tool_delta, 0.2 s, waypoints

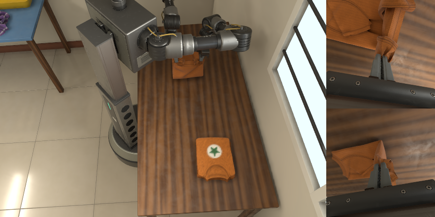R 183 1246 1142, -10 99 4, 6 5 -100, 4. L 28 1247 1138, 14 99 -5, 6 -6 -100, 3. Base. Camera 1427, -4 85 53, 100 4 0

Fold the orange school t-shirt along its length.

R500502500500500500498 L500502500500500500498 B500500501
